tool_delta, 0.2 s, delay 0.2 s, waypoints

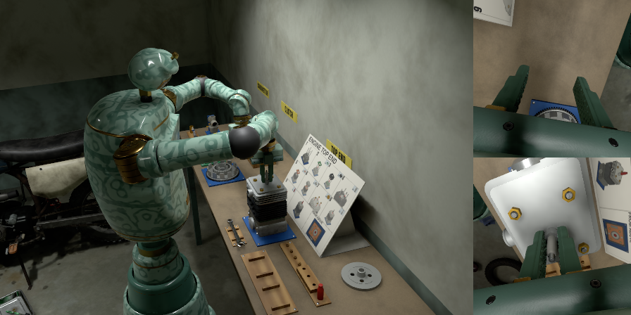R 61 761 1341, 0 100 -1, 99 1 16, 15. L -7 770 1581, 7 98 -20, -97 1 -26, 56. Base. Camera 976, -3 45 89, 100 6 0

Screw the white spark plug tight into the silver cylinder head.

R499500501500500611494 L501500500500500500500 B500500500
